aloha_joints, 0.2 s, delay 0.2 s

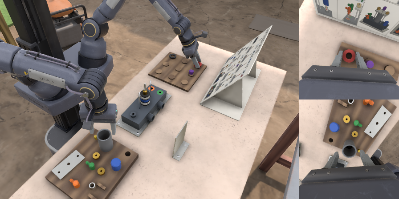R joints 24 30 37 85 -38 78 -100, 501 -258 132, 0 -1 -100, -86 -51 0, 66. L joints 14 31 -4 93 -35 23 -158, 583 391 40, 48 13 -87, 27 -96 0, 39. Torso joints 436. Base. Camera 890 -570 806, -36 57 -73, 84 54 1
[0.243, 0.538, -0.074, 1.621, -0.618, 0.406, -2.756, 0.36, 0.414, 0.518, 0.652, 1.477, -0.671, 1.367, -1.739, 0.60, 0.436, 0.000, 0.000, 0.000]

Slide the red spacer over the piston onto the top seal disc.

[0.079, 0.451, -0.099, 1.709, -0.678, 0.469, -2.626, 0.26, 0.414, 0.518, 0.652, 1.477, -0.671, 1.367, -1.739, 0.60, 0.436, 0.000, 0.000, 0.000]
